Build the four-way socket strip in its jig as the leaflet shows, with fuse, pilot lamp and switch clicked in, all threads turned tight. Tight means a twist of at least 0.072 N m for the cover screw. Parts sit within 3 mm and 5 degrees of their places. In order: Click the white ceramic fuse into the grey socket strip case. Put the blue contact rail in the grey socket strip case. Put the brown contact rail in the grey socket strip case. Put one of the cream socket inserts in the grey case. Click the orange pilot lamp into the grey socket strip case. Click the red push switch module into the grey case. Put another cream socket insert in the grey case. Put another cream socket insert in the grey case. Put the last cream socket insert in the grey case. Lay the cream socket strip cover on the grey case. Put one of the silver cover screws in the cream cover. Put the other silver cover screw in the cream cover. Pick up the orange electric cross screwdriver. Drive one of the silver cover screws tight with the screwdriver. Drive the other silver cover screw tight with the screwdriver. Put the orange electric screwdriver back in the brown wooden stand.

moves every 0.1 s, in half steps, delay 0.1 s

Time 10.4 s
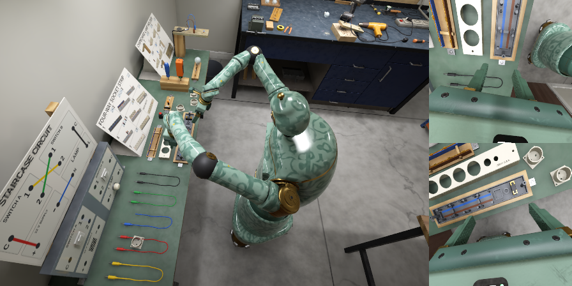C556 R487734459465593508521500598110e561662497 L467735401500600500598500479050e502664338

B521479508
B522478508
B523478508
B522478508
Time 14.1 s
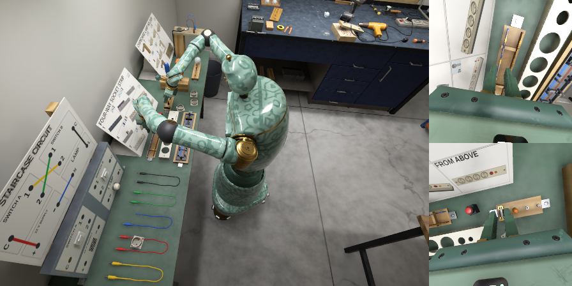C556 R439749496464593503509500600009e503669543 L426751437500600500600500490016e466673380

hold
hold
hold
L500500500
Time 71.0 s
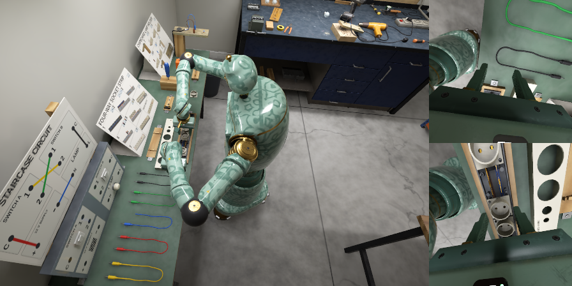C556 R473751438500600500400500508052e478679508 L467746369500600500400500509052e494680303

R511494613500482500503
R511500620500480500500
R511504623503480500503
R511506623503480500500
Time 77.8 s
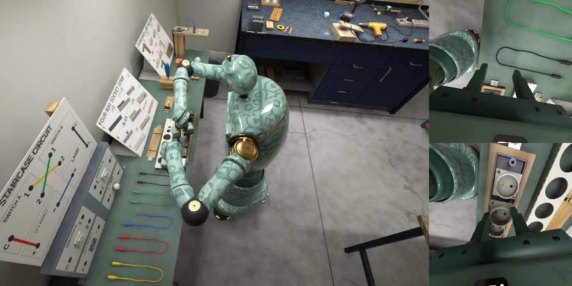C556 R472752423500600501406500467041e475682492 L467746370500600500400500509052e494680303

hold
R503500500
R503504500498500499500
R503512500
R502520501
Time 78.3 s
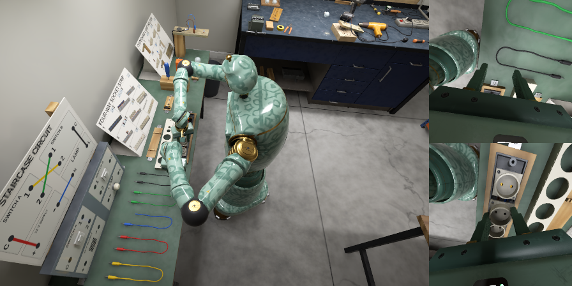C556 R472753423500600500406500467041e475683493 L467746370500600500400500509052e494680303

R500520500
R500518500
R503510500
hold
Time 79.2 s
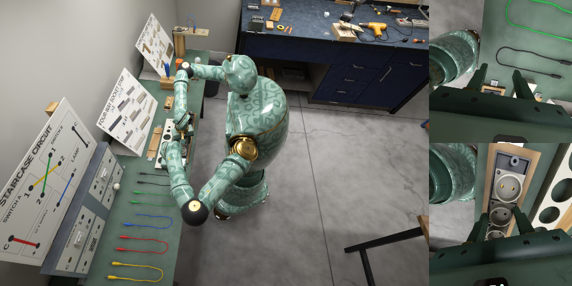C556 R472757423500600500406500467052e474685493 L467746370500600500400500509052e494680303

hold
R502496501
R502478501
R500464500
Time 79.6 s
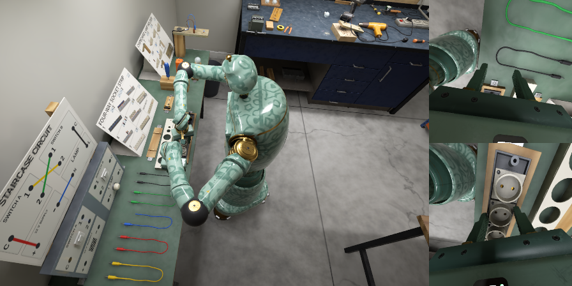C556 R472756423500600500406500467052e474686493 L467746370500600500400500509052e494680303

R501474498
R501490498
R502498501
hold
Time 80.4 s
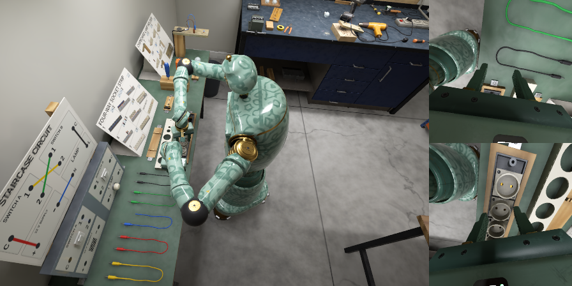C556 R472752423500600500406500467052e475680492 L467746370500600500400500509052e494680303

Re512436477
Re513444475
R499498502500500500500e510462483
hold
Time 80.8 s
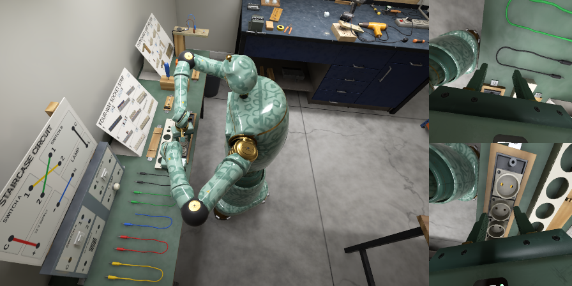C556 R472752423500600500406500467052e477666487 L467746370500600500400500509052e494680303

hold
R494490525500508500497 L493500527500500500503
R487484555500520500492 L481502556500500500509
R477486585500542500500 L472506581
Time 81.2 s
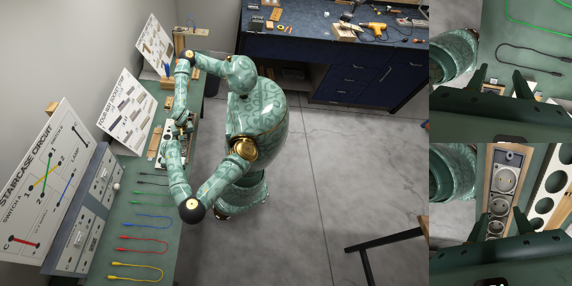C556 R471750427500600500404500471044e478664489 L466746373500600500400500509062e492680305

R469494602500560500494 L467508595500500500505
R467498608500568500500 L464506603
R468500611500570500495 L464508605502498501506
R469502609500570500500 L464510605
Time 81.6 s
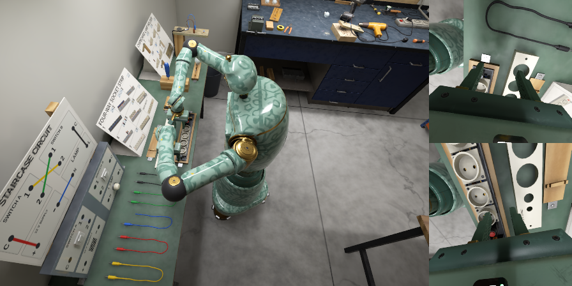C556 R464749449500600500401500517033e482662508 L458748395501600499400501509072e476678323

R469504609502570501495 L464510605
R468506611503570500500 L465512601
R468506611501570498495 L467512595
R469508609500570500500 L474514575
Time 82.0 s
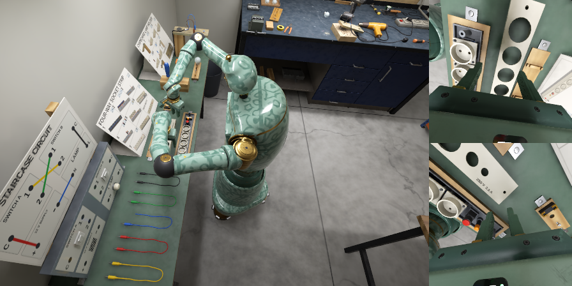C556 R457751474501600500425501566023e490664527 L450751417501600499400501508072e466679346

R467508608502568501500 L482514551
R467508608502568501500e536528549 L491510526
R469508606502570501500e537532547
R469508606502568501500e531534538
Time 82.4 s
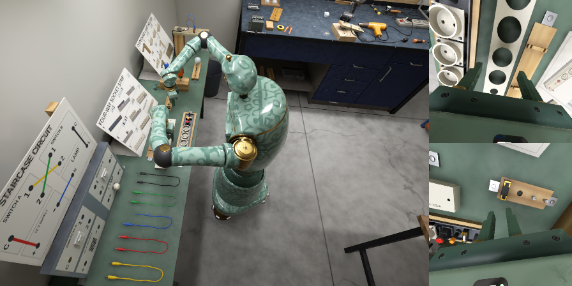C556 R450753498500600499469501595023e499669540 L447753427500600500400500508072e463682358

R470508600502562501500e524528528
R478506581502542501500
R483504557502520501500
R491502528
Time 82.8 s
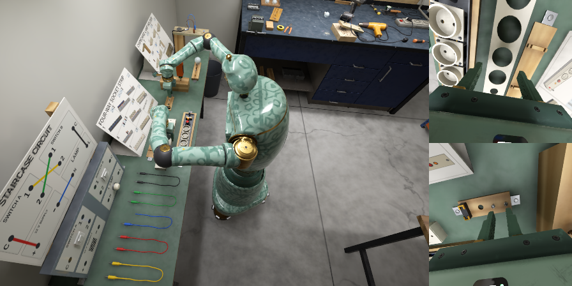C556 R444755518500600499508501600023e505675547 L447754427500600500400500508072e463682358

hold
R500498500
hold
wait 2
R500498497
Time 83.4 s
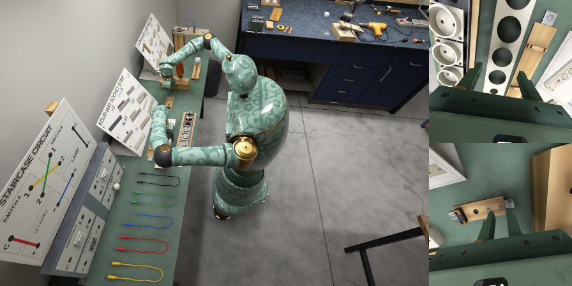C556 R443755520500600500509500600023e506676547 L447753427500600500400500508072e463682358

hold
R501498498
hold
hold
R501518498 L502524501
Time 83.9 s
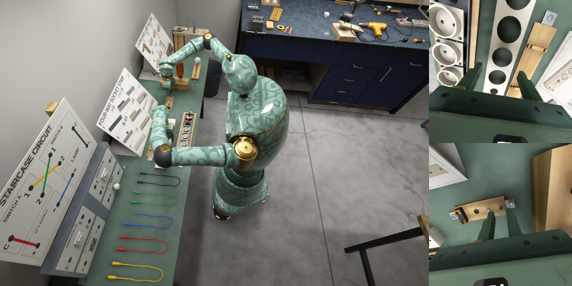C556 R443755520500600500509500600023e505676547 L447753427500600500400500508072e463682358

R501536498 L502546501
R500534500 L500544500
R502522501 L500530500500498500500
R503510500 L503514500
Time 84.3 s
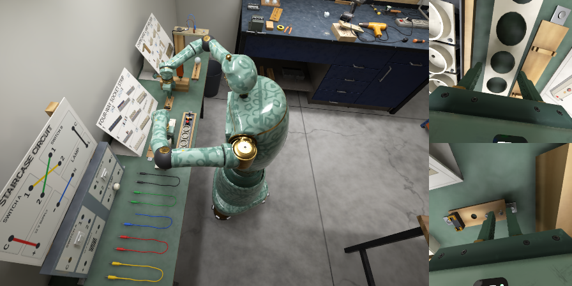C556 R443761520500600500509500600023e504678546 L447762427500600500400500508072e463687359

L503504500
hold
hold
R501500498500500500477 L501498498500500500460
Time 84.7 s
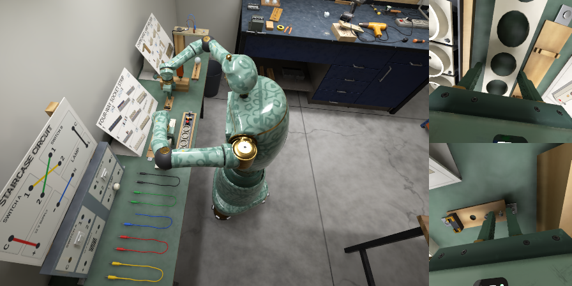C556 R443762520500600500509500600023e504679546 L447763427500600500400500507072e463689359

L501498498500500500460
L500498500500500500460
L500498500500500500490
L500498500500500500490
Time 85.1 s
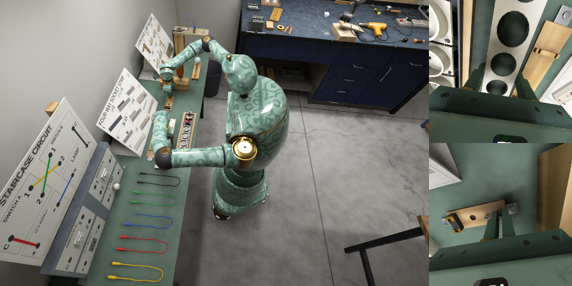C556 R443762520500600500509500600008e504679546 L447763427500600500400500507058e463689359

L502498501500500500490
L503498500
hold
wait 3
L500486500
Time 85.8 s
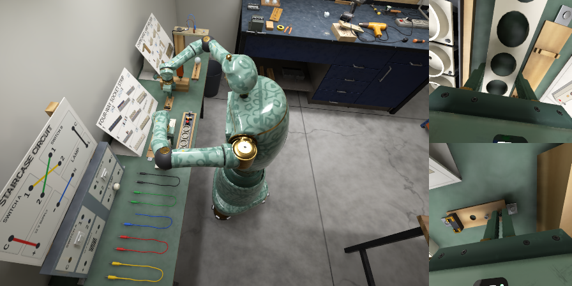C556 R443762520500600500509500600008e504679546 L447763427500600500400500507058e463689359

L502470501
L511454506
L526444512
L553442527500502500500
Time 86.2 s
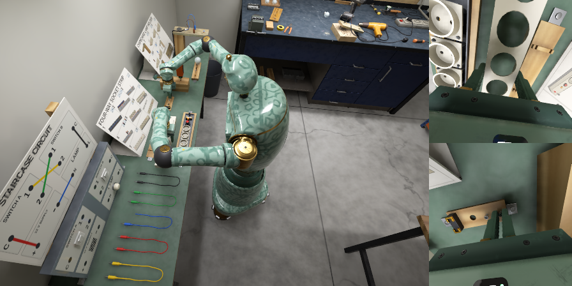C556 R443762520500600500509500600008e504679546 L448756428500600500400500507058e463685359

L576446539
L589462544500502500500
L591482545
L571504535
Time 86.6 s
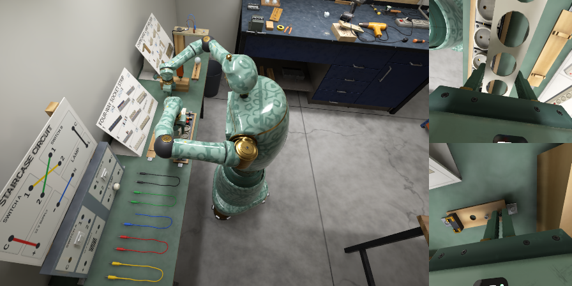C556 R443762520500600500509500600008e504679546 L465746436499600500400499509058e464675364

L546518522
L523514509
L508504503500502500500
hold
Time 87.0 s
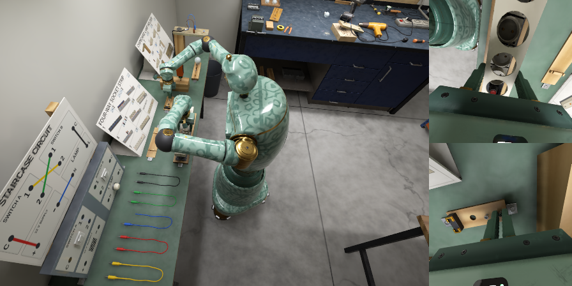C556 R443762520500600500509500600008e504679546 L474749441500600500400500509058e464675371

hold
L501504498
L503510500500498500500
L503524500
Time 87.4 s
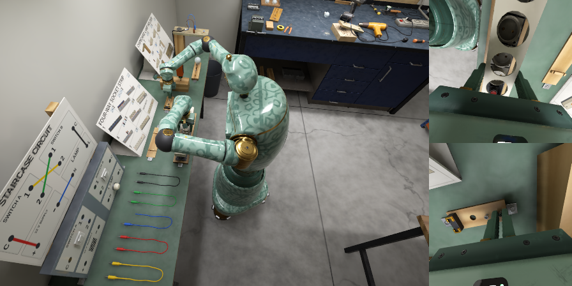C556 R443762520500600500509500600008e504679546 L474750441500600500400500509058e464675371

L501536498
L501524498
hold
L502498501
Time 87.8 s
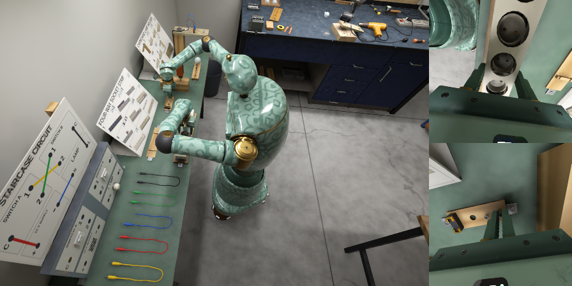C556 R443762520500600500509500600008e504679546 L474755441500600500400500509058e463679372

hold
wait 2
L500500500
L500506500
L501512498
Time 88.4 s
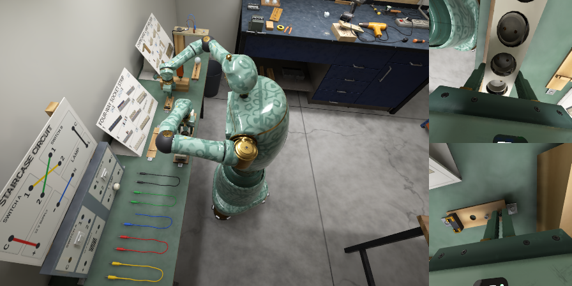C556 R443762520500600500509500600008e504679546 L474755441500600500400500509058e463679372

L501516498
L503514500
L502506501
L500504500
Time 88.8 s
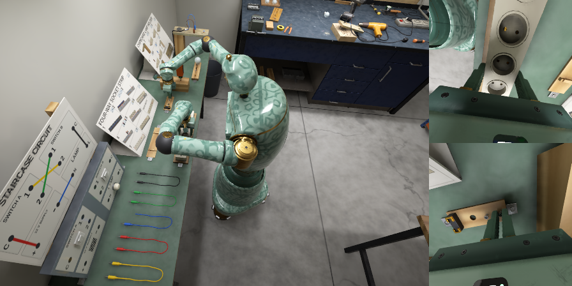C556 R443762520500600500509500600008e504679546 L474758441500600500400500509058e463681372

hold
hold
L500504500500500500514
hold
hold
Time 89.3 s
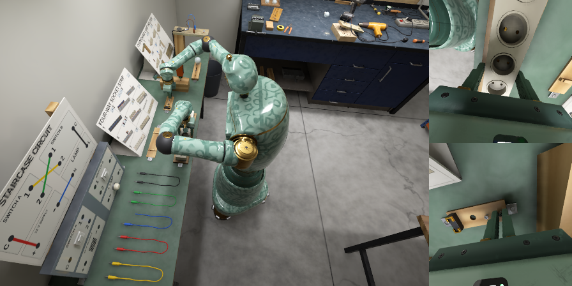C556 R443762520500600500509500600008e504679546 L474759441500600500400500508072e463681372

hold
L501490498
L501478498
L500472500
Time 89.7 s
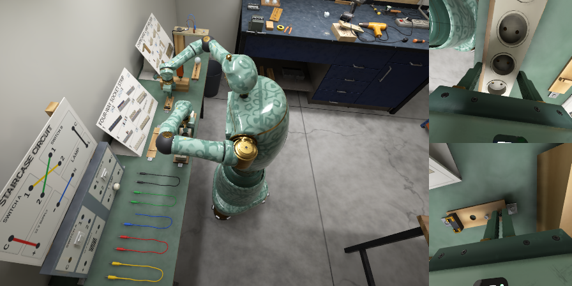C556 R443762520500600500509500600008e504679546 L474758441500600500400500509072e463681372

L502472501
L503480500
L501490498
hold
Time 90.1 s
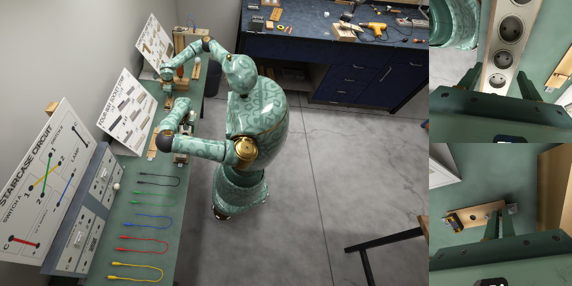C556 R443762520500600500509500600008e504679546 L474753441500600500400500509072e464677372

hold
R500486500 L497492470
R502472497 L495484436
R517460480 L494480408
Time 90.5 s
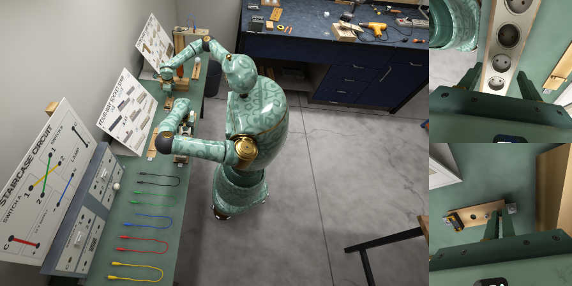C556 R443760520500600500509500600008e504679546 L474751436500600500400500509072e464677369

R536456462 L491484391
R555456439501502498500 L489486380
R572460419 L489488377
R580466410 L491490378
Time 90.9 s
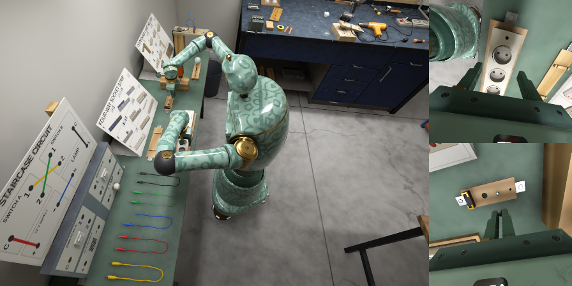C556 R452751509499600500510500600008e508674548 L471748412500600500400500509072e467674345

R581474408498500499500 L489490380
R581482408e488480489 L489492380
R578490411 L491494378
R564502428 L489494377
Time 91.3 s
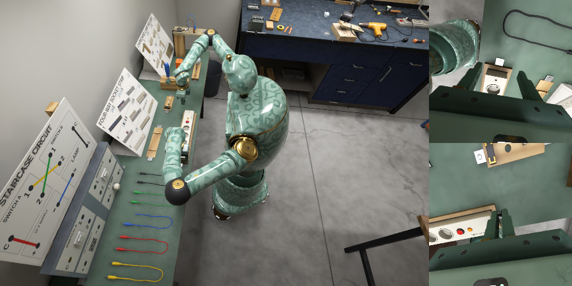C556 R470746489499600500510500600008e508670547 L469746386500600501400500509072e479675319

R544514451 L489494377
R523512475 L489498380
L490500386
L494504408
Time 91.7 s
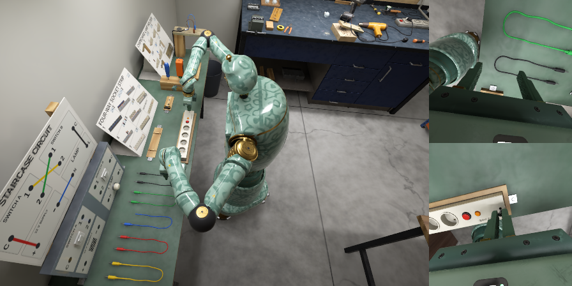C556 R478748480500600500510500600008e503670543 L466745360500600501400500509072e500681299

L494506434
L496504465
hold
L501500498
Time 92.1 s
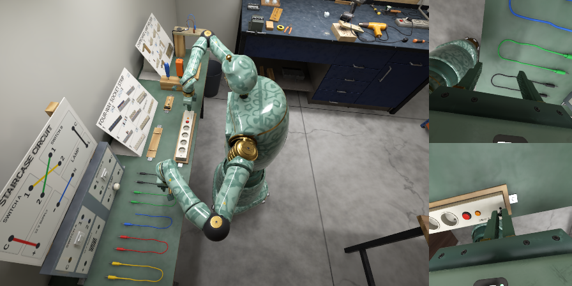C556 R478748480500600500510500600008e503670543 L465746348500600500400500509072e512685292

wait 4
R502500501
hold
hold
hold
R503502500
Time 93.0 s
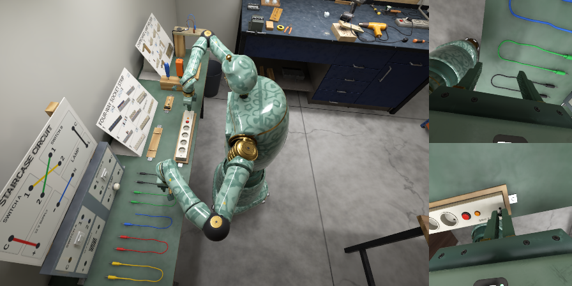C556 R478748480500600500510500600008e503670544 L465746348500600500400500509072e512685292

R503508500
R501514498
R500514500
R500512500
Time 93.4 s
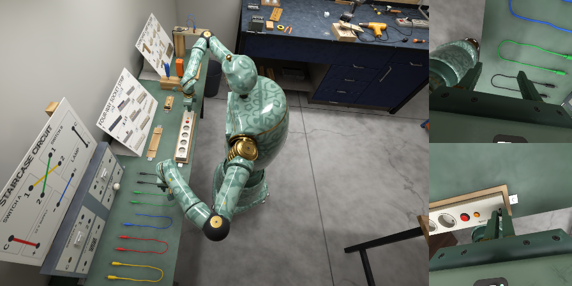C556 R478750480500600500510500600008e503671543 L465746348500600500400500509072e512685292

R502512501
hold
hold
hold
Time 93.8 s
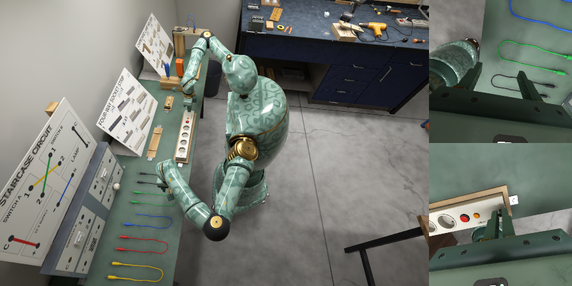C556 R478750480500600500510500600008e502671543 L465746348500600500400500509072e512685292

R502506501
R503502502
R502502501
R500502500
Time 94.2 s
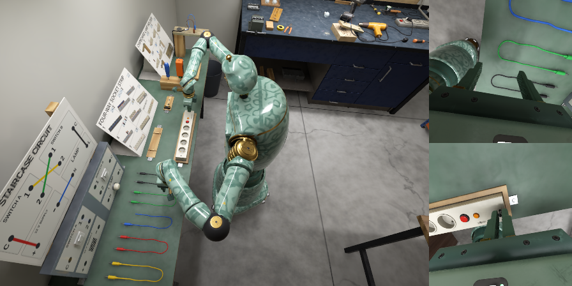C556 R478750480500600500510500600008e503671544 L465746348500600500400500509072e512685292

R498502499
R500502497
hold
R502502497
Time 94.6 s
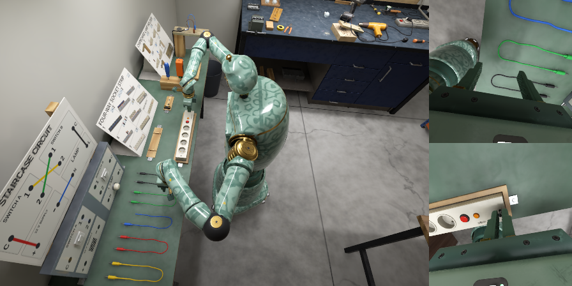C556 R478750480500600500510500599008e502671543 L465746348500600500400500509072e512685292

R504502498
hold
R503502502
hold
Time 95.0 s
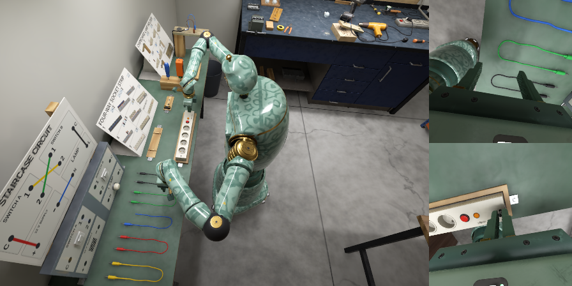C556 R478750480500600500510500600008e502671543 L465746348500600500400500509072e512685292

R502502504
R499502504
R498502503
R497502500
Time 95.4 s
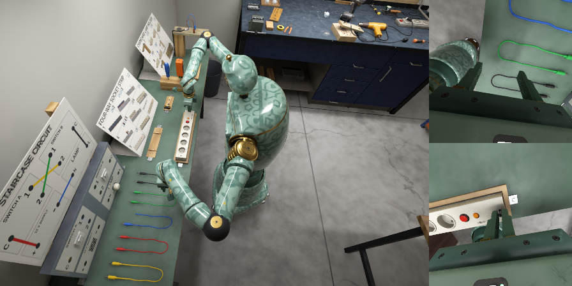C556 R478750481500600500510500600008e503671544 L465746348500600500400500509072e512685292

R498504499
R501504498
R501504498
hold
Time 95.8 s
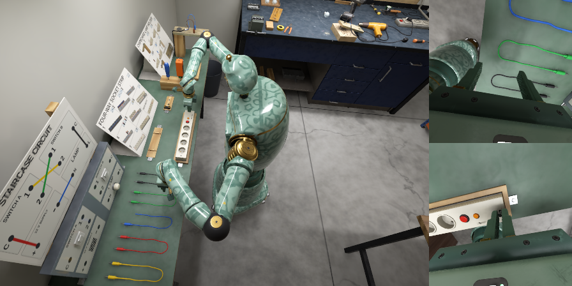C556 R478751481500600500510500600008e502671543 L465746348500600500400500509072e512685292

hold
R501502498
R501502496
R500502497
R498502499
R497502500
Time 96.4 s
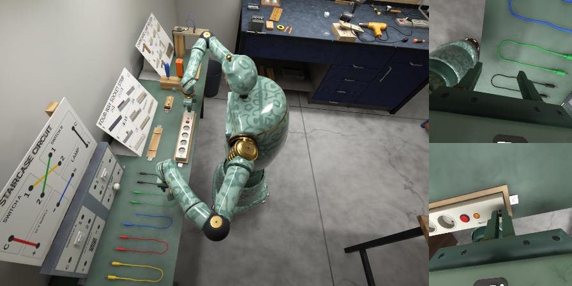C556 R478751480500600500510500600008e502671543 L465746348500600500400500509072e512685292

R498502503
R499502504
hold
R503498502
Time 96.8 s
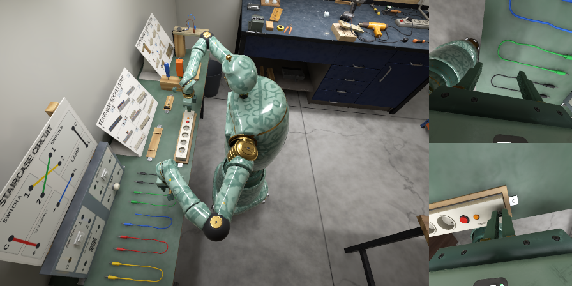C556 R477751481500600500510500600008e502672543 L465746348500600500400500509072e512685292

hold
R504498501
R506500499
R504500498
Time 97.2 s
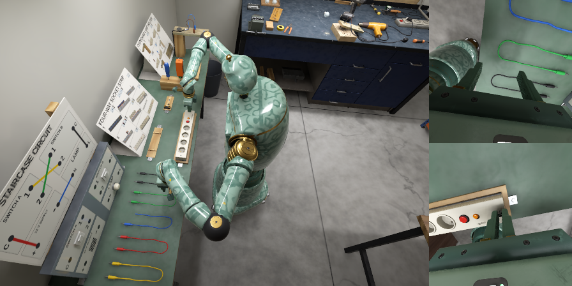C556 R478751481500600500510500600008e503672544 L465746348500600500400500509072e512685292

R502500497
R504500495
R501500496
hold
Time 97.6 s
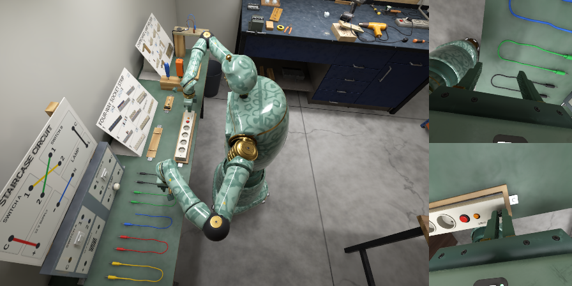C556 R478751480500600500510500600008e502672543 L465746348500600500400500509072e512685292

R498498499
R497498500
R497500500
R500502503
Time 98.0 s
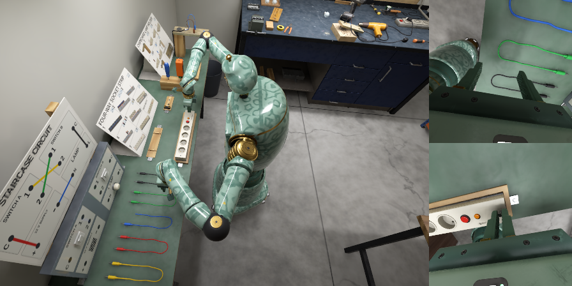C556 R478751480500600500510500600008e502672543 L465746348500600500400500509072e512685292

hold
hold
R503500500
hold
hold
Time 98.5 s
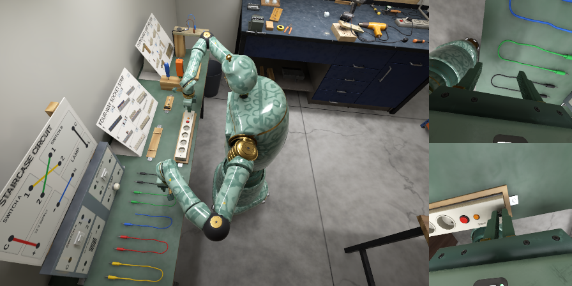C556 R478751480500600500510500600008e502672543 L465746348500600500400500509072e512685292

R502506501
R502512501
R502514501
hold
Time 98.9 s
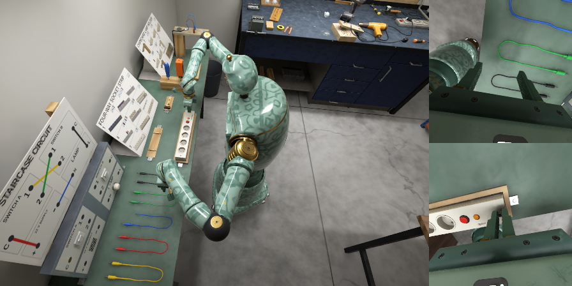C556 R478752480499600500510500600008e502672543 L465746347500600500400500509072e512685292

hold
hold
R506506502
R507504500
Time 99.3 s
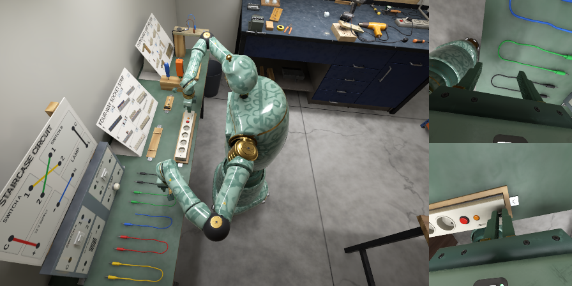C556 R478752480499600500510500600008e502672543 L465746348500600500400500509072e512685292

R507504500
hold
R504508501
R504512501
